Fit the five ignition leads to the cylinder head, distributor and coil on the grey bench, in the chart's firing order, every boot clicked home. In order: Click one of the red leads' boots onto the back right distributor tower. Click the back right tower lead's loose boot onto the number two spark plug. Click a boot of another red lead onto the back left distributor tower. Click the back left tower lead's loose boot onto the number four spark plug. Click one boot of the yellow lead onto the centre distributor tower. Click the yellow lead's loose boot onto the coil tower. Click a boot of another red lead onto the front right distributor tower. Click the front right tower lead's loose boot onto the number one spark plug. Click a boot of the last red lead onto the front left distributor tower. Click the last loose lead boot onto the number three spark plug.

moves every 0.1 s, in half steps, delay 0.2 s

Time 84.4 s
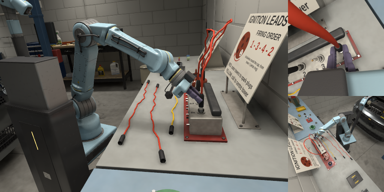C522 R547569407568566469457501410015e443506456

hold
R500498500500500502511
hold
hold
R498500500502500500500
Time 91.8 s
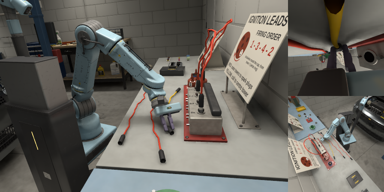C522 R515598408519573435596499526015e444507454

R510452529519522483500
R511456533521524484500
R513462537523522482500
R515468543523524482500
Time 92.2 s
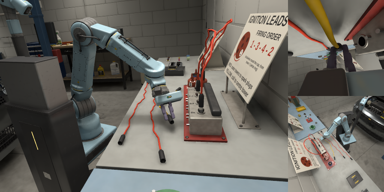C522 R517587413518580442598485510015e439504458

R514470549522524482500
R518476552521524484500
R518478552522522482500
R518478552522522482500e492496505
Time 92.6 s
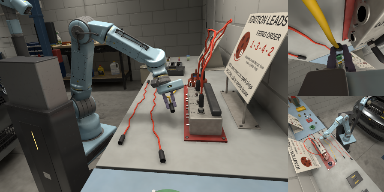C522 R521580425521586454594470486015e437503461

R516478551521524484500
R518478552523524484500
R520480552522522482500
R520480552522524482500
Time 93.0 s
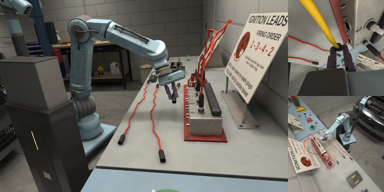C522 R525576435525590464587463467015e436502463

R520480552522524482500
R520480552522522482500
R520482552523522482500
R522484552523522482500
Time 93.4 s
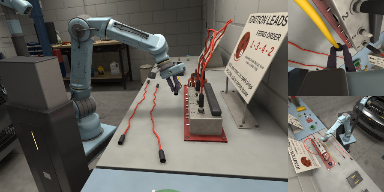C522 R529571447532591473573458446015e435501466

R522482552522524482500
R524484552522524482500
R524486554522524482500
R524486552522522482500
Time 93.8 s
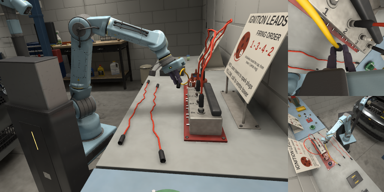C522 R534567458541589482556460428015e434500469

R524486552522522482500
R526488552524524482500e506502504
R526490550522524482500e508502503
R526490550522524482500
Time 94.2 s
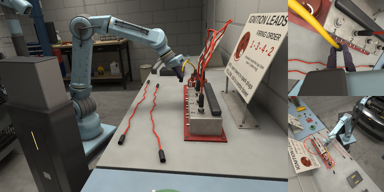C522 R540564471552585489533468411015e435500471

R526490552522522482500
R526490552522522482500
R526490552524524482500
R526488552523524482500
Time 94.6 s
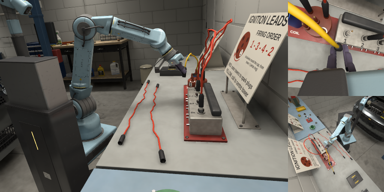C522 R546562482562578492514480403015e437500474

R526488550522524482500
R528490548522524482500
R529492542521522484500
R530502526513514489500
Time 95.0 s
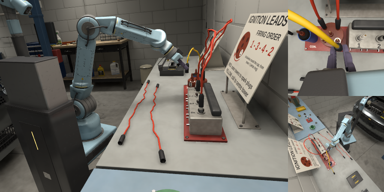C522 R553560493571570493494496400015e440501478

R531510510
R524510502
R510504499
hold
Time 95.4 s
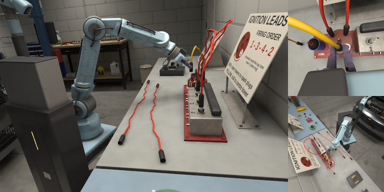C522 R558561496573568492490499400015e445503480

hold
hold
R524504498504500502500
R546510496506500504500
R539518495504500504500
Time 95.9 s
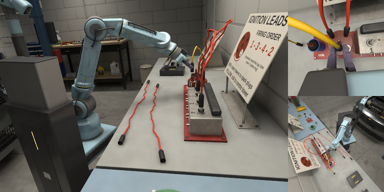C522 R559561496573568493490500400015e447504479

R512518499
R500520502
R498524500
R498514500
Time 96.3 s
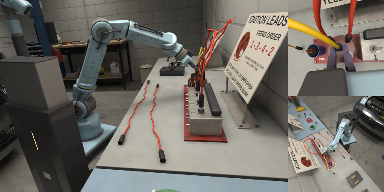C522 R565565495571570494490502401015e453506478

hold
hold
R500520500
R500536500
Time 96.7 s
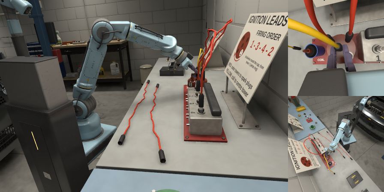C522 R565567495572570494490502400015e453506479

R498538500
R498536500e512506495
hold
hold
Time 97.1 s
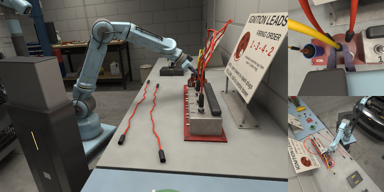C522 R565570495573568494491501400016e454506479

hold
R500512500
R500500500
R498496500
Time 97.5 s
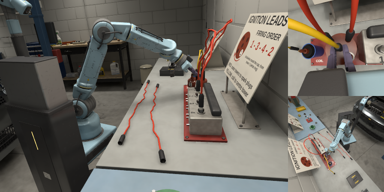C522 R565571495573568494491501400015e454506479

hold
hold
hold
R498496500502500500511
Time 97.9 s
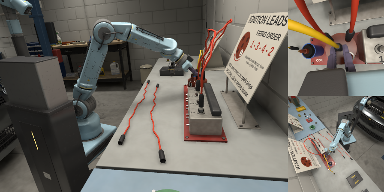C522 R565570495571570494490502400015e454507478

hold
hold
hold
hold
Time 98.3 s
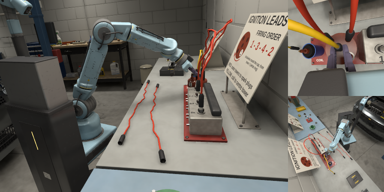C522 R565570495571570495490503401016e454507478

hold
hold
hold
R477482506500502502503
R453464514502502502500
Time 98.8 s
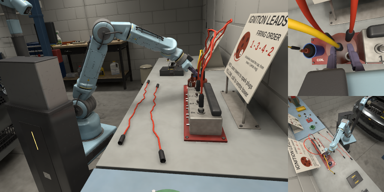C522 R565570495571570495490503401027e454506478

R429462535513504507500
R424478550523508514500
R432496573527508516500
R445514590529508516500
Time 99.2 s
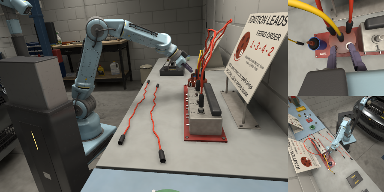C522 R551563502567574499486511402030e442501480

R456526597529508516500
R462528599527508514500
R466528600527508516500e519508512
R466526602527508516500e523510512
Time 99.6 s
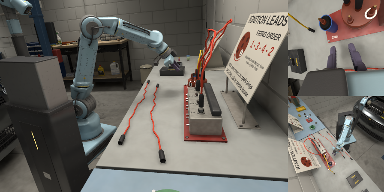C522 R541567522559580512478530407030e440501483

R468524598527508514500
R468524604527508514500
R470524602529508516500
R472524596527508514500
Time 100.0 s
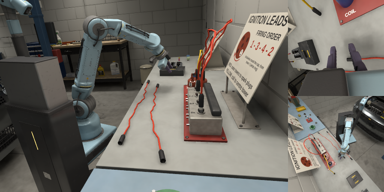C522 R534573545551582525468545417030e445503487

R487528567517506509500
R501530540510502505500
R509520515
R504508504502500500500
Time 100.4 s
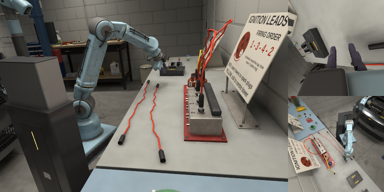C522 R531578560546582534460553425030e451506492

hold
hold
hold
R536500499489494493500
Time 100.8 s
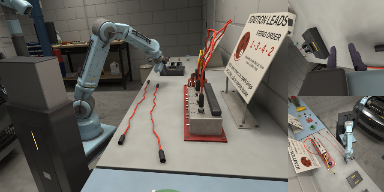C522 R531580561546582535460554426030e452506492

R571498496477488486500
R585500495471488482500
R581498492472488480500e546530524
R581504494473486482500e548532522
